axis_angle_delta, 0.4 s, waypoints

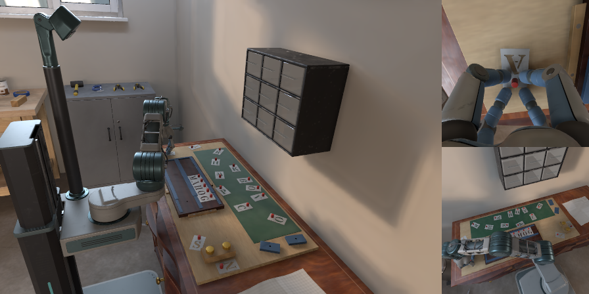R 378 488 34, 0 0 -100, -82 -58 0, 25, tips 0 -22 157, 22 0 157, 0 22 156, -22 0 157. Base. Camera 91 -989 775, 36 83 -43, 93 -37 4

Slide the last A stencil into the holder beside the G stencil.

position: 0.0 0.0 0.0; gripper: 1.4; thumb: 0.0 0.7 0.1; index: -0.7 0.0 0.1; middle: 0.0 -0.5 0.1; ring: 0.7 0.0 0.1
